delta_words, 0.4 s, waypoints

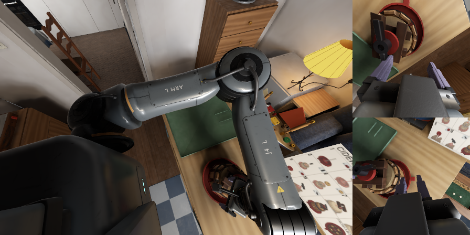R 384 577 -139, 26 79 56, 90 0 -43, 30. L 214 575 -65, 0 100 0, -50 0 -87, 94. Base. Camera 824, 0 90 44, 100 0 0

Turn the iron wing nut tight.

R right 0 L right 60 away 31 ccw 6 open 1 B500500500
